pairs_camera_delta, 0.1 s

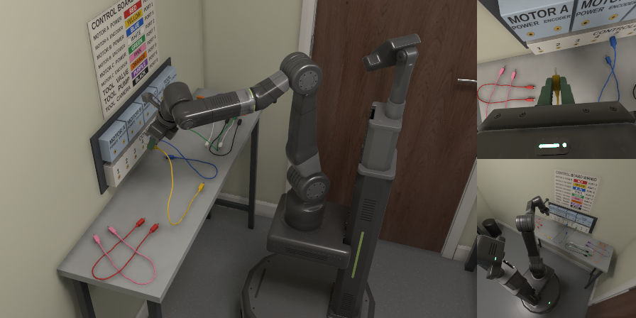R -273 -47 1613, -45 58 68, 40 -55 73, 13. Base. Camera 1177, 1 -80 -60

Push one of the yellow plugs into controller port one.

position x=-28 y=+54 z=+19 rotation rx=-1.8 ry=-2.1 rz=-5.5 grip=-13 | base forward=+0 left=+0 turn_left=+0.0
